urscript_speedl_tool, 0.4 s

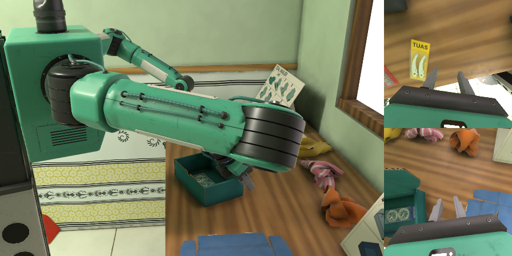R 154 545 898, 48 84 24, 46 -1 -89, 28. L -39 596 1425, 0 100 1, -38 1 -92, 50. Base. Camera 674, -1 38 93, 100 1 0

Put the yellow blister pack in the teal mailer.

speedl(in_tool([0.001, -0.001, 0.000, 0.00, 0.00, 0.00]), a=5) # right
rq_move(191) # right
speedl(in_tool([-0.021, -0.106, -0.004, 0.01, 0.00, 0.06]), a=5) # left
rq_move(72) # left
set_base([0.000, 0.000, 0.000])
